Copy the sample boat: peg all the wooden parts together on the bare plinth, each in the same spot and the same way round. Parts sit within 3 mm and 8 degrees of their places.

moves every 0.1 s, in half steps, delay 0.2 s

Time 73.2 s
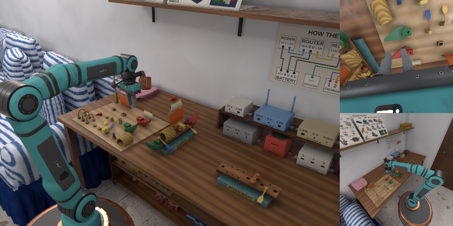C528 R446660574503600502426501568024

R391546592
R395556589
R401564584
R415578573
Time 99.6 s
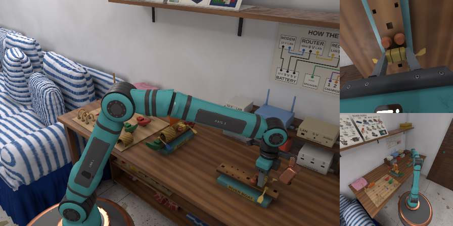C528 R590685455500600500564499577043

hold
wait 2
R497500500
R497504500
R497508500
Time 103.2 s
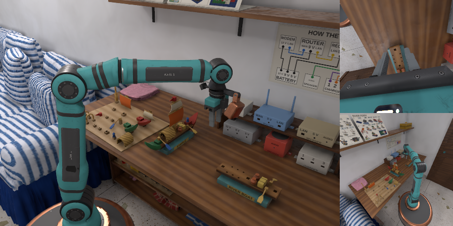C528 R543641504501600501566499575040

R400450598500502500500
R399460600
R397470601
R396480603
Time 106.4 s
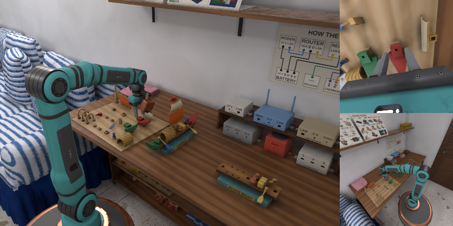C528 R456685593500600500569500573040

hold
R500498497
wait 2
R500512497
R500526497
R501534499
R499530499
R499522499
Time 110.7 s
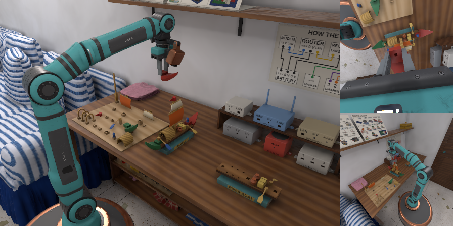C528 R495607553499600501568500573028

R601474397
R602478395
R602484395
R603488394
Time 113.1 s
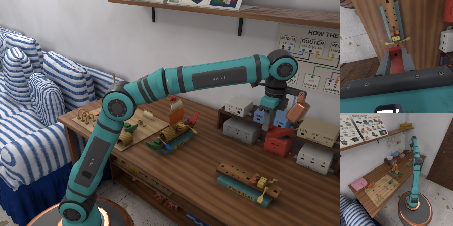C528 R590629458499600501565500576028

R547624450
R536630459499500498500
R528632468
R520632475
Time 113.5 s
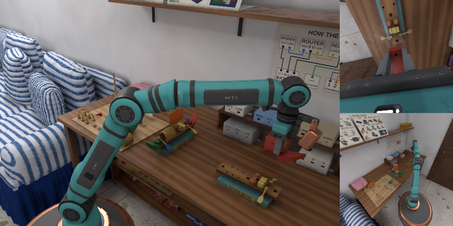C528 R598649449499600501565500576028

R513622484
R507606489
R502582496
R500562497
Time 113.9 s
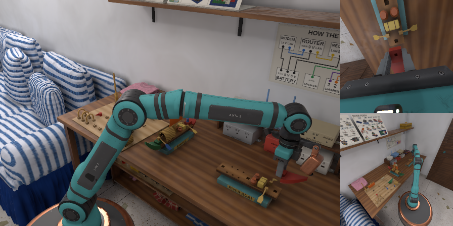C528 R601669446499600501565500576028

R497542500
R497526500
hold
R498504501
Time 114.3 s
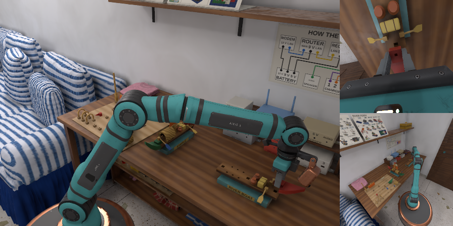C528 R601678446499600501565500576028

hold
hold
R497496500
hold
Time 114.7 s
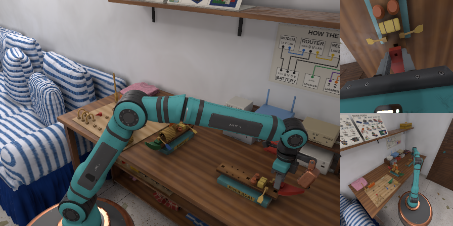C528 R602679446499600501565500576028

hold
hold
hold
R496496501
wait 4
R497504500
R497512500
R497518500
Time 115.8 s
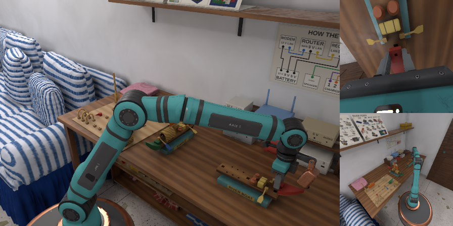C528 R601679446499600501565500576028

R496518501
R496514501
R496510501
R497508500
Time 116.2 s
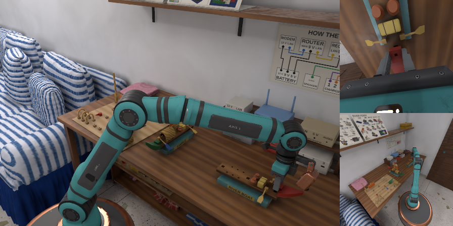C528 R601682446499600501565500576028

R497508500
R497506500
hold
hold
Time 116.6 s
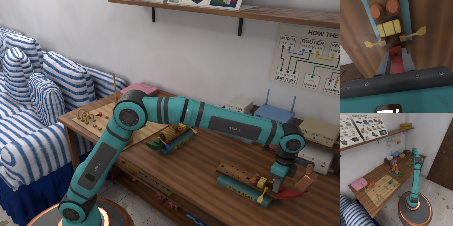C528 R601684446499600501565500576028

hold
hold
R497500500
R497504500
R497508500
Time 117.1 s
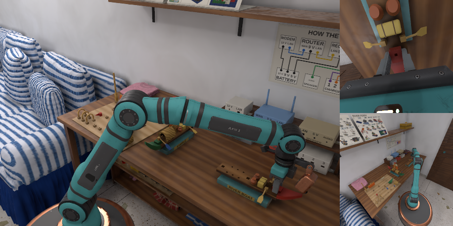C528 R601685446499600501565500576028

R497508500
R497506500
hold
hold
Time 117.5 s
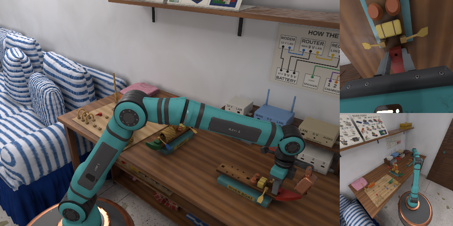C528 R601687446499600501565500576028

R498498501500500500510
R498498501500500500508
hold
hold
hold
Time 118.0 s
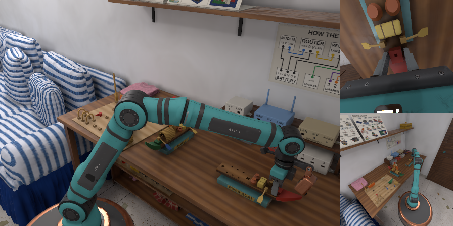C528 R601687446499600500565500576036

hold
R497480500
R496462501
R482448507
R464444520
R433450539
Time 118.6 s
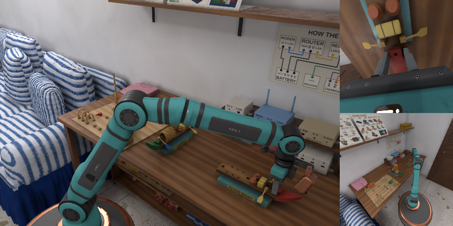C528 R601684446499600500565500576036

R406458556
R387466568
R377472574500502500493
R374476577
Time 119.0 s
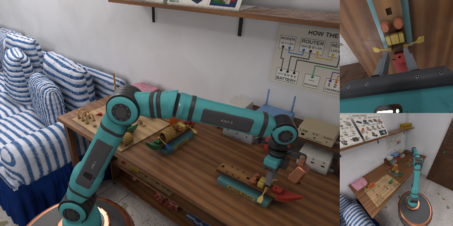C528 R591677453499600500565500576036

R371476577
R371474578
R371472578
R371472578
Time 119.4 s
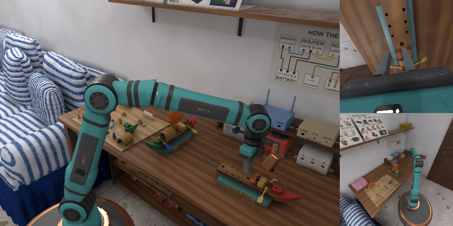C528 R571673465499600500566500575029

R373472577
R373474577
R372474575500502500500
R372476578
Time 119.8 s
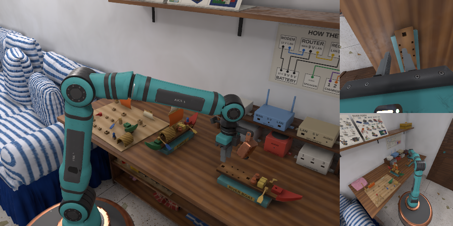C528 R551669477500600500566500575029

R370478577
R371482577
R371488578
R371492578
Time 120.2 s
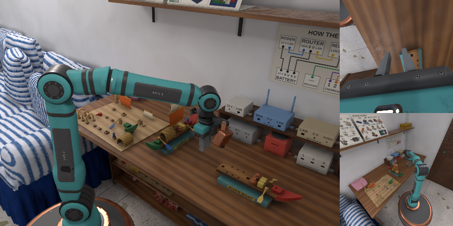C528 R531666490500600500567500575029

R371496578
R371502578
R371506578503502500500
R371510578
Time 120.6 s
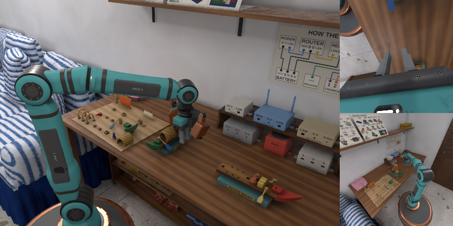C528 R510665502500600500567500574029

R373514577
R373518577
R373522577
R375524576
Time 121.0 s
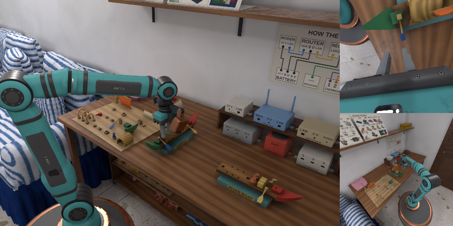C528 R490667515500600500567500574029

R375526576500502500500
R375526576
R373528578
R373526577
